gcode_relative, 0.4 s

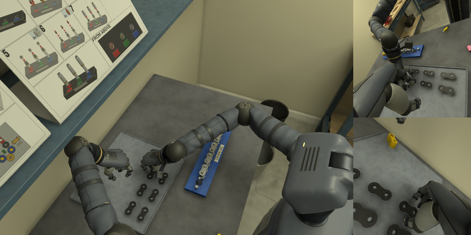R 591 -1 26, 0 0 -100, 97 23 0, 19, tips 15 24 124, 15 71 125, 7 44 74, -10 40 66, -22 39 60. L 604 139 164, 1 0 -100, 55 84 0, 18, tips 15 -24 124, 15 -70 125, 7 -43 74, -10 -41 66, -21 -39 59. Base. Camera 121 435 1056, 42 -53 -74, -78 -62 1

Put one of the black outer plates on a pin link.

T1 G91 G1 X-0.5 Y0.6 Z-1.8 A0.0 B0.0 C0.0 S18.2
